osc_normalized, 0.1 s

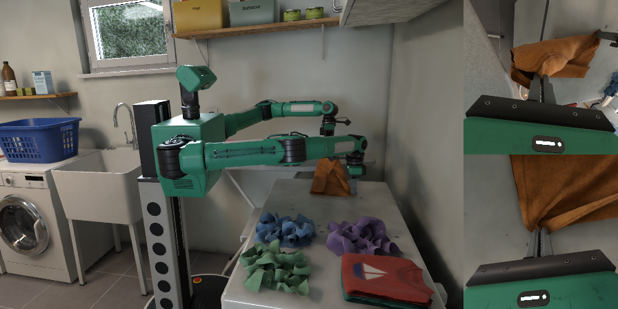R 704 126 18, 0 1 -100, 0 100 1, 3. L 614 382 129, -2 -37 -93, -4 -93 37, 4. Base. Camera 531 -1210 551, -24 93 -26, 97 24 -6

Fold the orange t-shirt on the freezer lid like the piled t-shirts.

[-0.008, 0.001, 0.019, -0.003, -0.033, -0.001, 0.96, 0.000, 0.000, 0.000, 0.000, 0.000, 0.000, 0.95, 0.000, 0.000, 0.000]
